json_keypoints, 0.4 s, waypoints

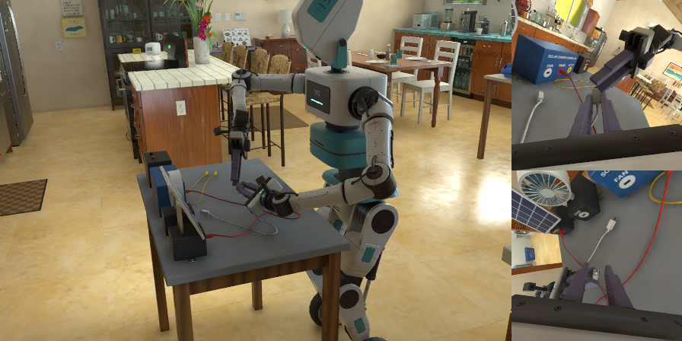R 483 34 113, 30 64 -71, -30 -64 -71, 33. L 467 70 95, 24 -97 -10, -79 -25 57, 17. Base. Camera 897 1615 736, -28 -90 -34, -95 31 -3
{"right": {"points": [447.1, -43.2, 197.5, 490.9, 50.8, 131.5, 475.2, 16.6, 93.9]}, "left": {"points": [438.8, 186.2, 106.2, 452.7, 65.6, 105.0, 481.6, 74.8, 84.1]}, "base": [0.0, 0.0, 0.000]}

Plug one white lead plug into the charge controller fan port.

{"right": {"points": [434.4, -95.1, 241.2, 477.9, -3.7, 171.3, 461.8, -39.3, 135.1]}, "left": {"points": [436.8, 183.5, 108.5, 461.5, 65.9, 99.7, 477.1, 71.8, 88.7]}, "base": [0.2, 0.0, 0.000]}
